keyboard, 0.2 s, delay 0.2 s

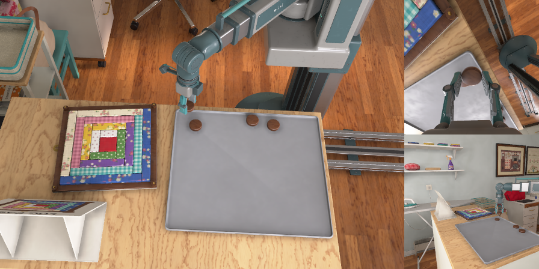R -14 1151 853, 0 100 0, 52 0 85, 43. Camera 1220, 2 84 54, 100 -3 0

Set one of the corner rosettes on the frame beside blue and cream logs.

> a32 f4 w8 q8 x10
